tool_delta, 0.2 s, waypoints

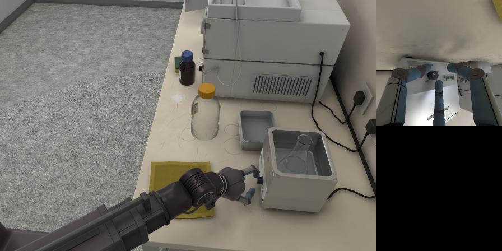R 183 757 511, 66 59 47, -21 -45 87, 38, tips 0 -27 146, 24 13 147, -24 13 147. Camera 804, 0 71 70, 100 0 0

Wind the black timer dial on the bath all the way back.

R490503515499501500499t500500500i499500500m501500500
